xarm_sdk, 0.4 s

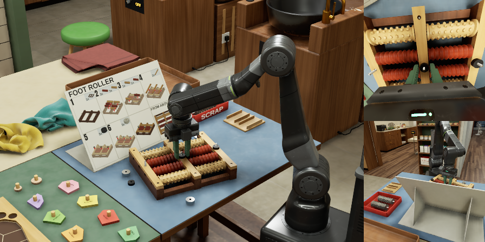R 491 121 71, 0 0 -100, -49 -87 0, 30. Base. Camera -529 1541 1168, 51 -71 -48, -81 -58 -1
arm.set_servo_cartesian([491.4, 120.6, 70.8, -179.9, -0.2, -29.6])
arm.set_gripper_position(228)
base.move(0.0, 0.0, 0.0)

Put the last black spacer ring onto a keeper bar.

arm.set_servo_cartesian([492.2, 121.0, 79.3, -179.9, -0.2, -29.6])
arm.set_gripper_position(273)
base.move(-0.2, 0.1, 0.0)
